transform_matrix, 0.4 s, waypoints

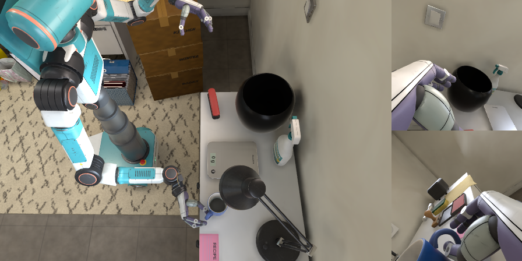R 491 -512 57, 93 -35 -14, -35 -94 0, 23, tips 15 29 122, 21 66 123, 4 67 123, -12 67 120, -28 69 108. L 462 158 359, 13 -83 -55, -98 -19 4, 93, tips 15 10 122, 21 -103 119, 4 -105 123, -13 -106 119, -28 -101 98. Camera 507 -636 1168, -5 41 -91, 100 1 -5
right matrix: 0.128 -0.353 0.927 0.491 -0.049 -0.935 -0.350 -0.512 0.991 -0.001 -0.137 0.057; gripper: 0.023; thumb: 0.015 0.029 0.122; index: 0.021 0.066 0.123; middle: 0.004 0.067 0.123; ring: -0.012 0.067 0.120; little: -0.028 0.069 0.108
left matrix: 0.139 -0.981 0.133 0.462 -0.532 -0.187 -0.826 0.158 0.835 0.044 -0.548 0.359; gripper: 0.093; thumb: 0.015 0.010 0.122; index: 0.021 -0.103 0.119; middle: 0.004 -0.105 0.123; ring: -0.013 -0.106 0.119; little: -0.028 -0.101 0.098

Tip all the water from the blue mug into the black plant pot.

right matrix: 0.128 -0.353 0.927 0.490 -0.049 -0.935 -0.350 -0.512 0.991 -0.001 -0.137 0.057; gripper: 0.009; thumb: 0.015 0.037 0.122; index: 0.021 0.059 0.122; middle: 0.004 0.059 0.123; ring: -0.012 0.057 0.120; little: -0.028 0.061 0.108
left matrix: 0.139 -0.981 0.133 0.461 -0.532 -0.187 -0.826 0.158 0.835 0.044 -0.548 0.359
